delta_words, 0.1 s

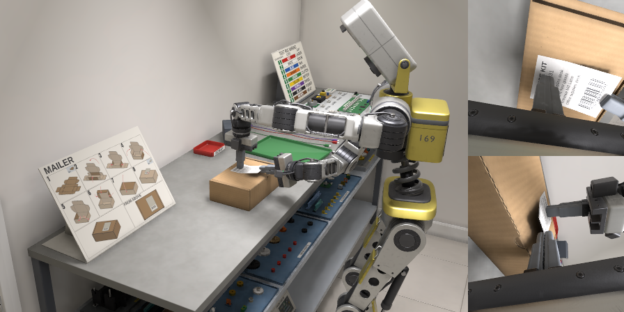R 107 750 1683, -73 24 64, -21 -97 12, 0. L 23 756 1734, -3 100 1, 86 3 -51, 0. Base. Camera 1699, 0 38 92, 100 0 0

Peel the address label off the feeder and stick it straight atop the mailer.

R right 0 tipaway 0 open 14 L down 6 tipaway 0 B500500500
